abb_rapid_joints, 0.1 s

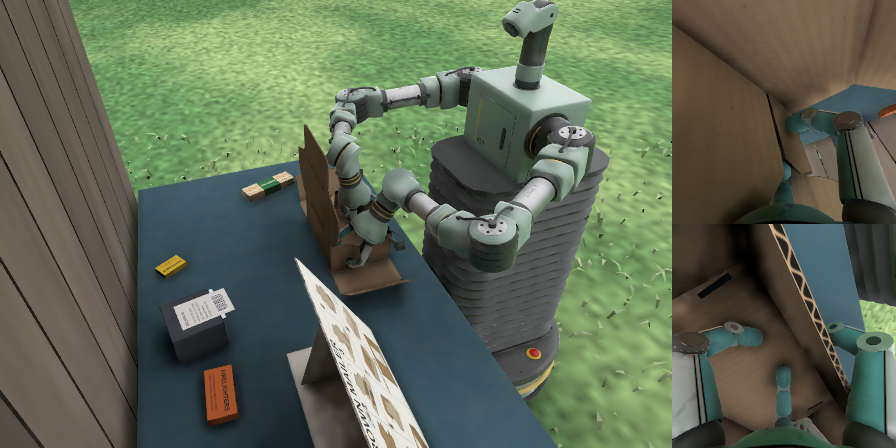R joints 85 16 -90 87 -119 111 97, 466 -27 8, -21 3 -98, -47 88 12, 52, tips 0 -34 133, 30 17 136, -30 16 134. L joints 82 34 -90 114 -164 98 142, 570 122 25, 59 -2 -81, 3 100 0, 1, tips 0 10 131, 5 -5 131, -6 -5 130. Torso joints 251. Base. Camera 866 1004 853, -24 -76 -61, -95 32 -3
T_ROB_R: MoveAbsJ [85.3,15.8,-89.7,87.2,-118.6,111.0,96.7], vmax, fine, tool0;
T_ROB_R: g_MoveTo 52.1;
T_ROB_R: Set_thumb [0.0,-33.7,133.2];
T_ROB_R: Set_index [29.8,17.4,135.7];
T_ROB_R: Set_middle [-29.6,16.4,134.4];
T_ROB_L: MoveAbsJ [81.6,33.9,-90.3,114.1,-163.8,98.3,141.6], vmax, fine, tool0;
T_ROB_L: g_MoveTo 1.0;
T_ROB_L: Set_thumb [0.0,10.1,130.7];
T_ROB_L: Set_index [5.2,-5.1,130.6];
T_ROB_L: Set_middle [-6.1,-5.3,130.3];
Set_torso [251.1];
Set_base [0.0,0.0,0.0];

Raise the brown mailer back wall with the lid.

T_ROB_R: MoveAbsJ [84.8,14.8,-91.0,84.8,-118.6,111.3,95.6], vmax, fine, tool0;
T_ROB_R: g_MoveTo 69.5;
T_ROB_R: Set_thumb [0.0,-34.9,136.0];
T_ROB_R: Set_index [29.8,17.1,135.7];
T_ROB_R: Set_middle [-56.2,19.7,140.7];
T_ROB_L: MoveAbsJ [80.7,33.5,-93.3,112.3,-163.7,94.7,144.1], vmax, fine, tool0;
T_ROB_L: g_MoveTo 0.0;
T_ROB_L: Set_thumb [0.0,4.2,127.7];
T_ROB_L: Set_index [-2.2,1.3,123.8];
T_ROB_L: Set_middle [2.7,1.1,123.6];
Set_torso [250.0];
Set_base [0.2,0.0,0.0];
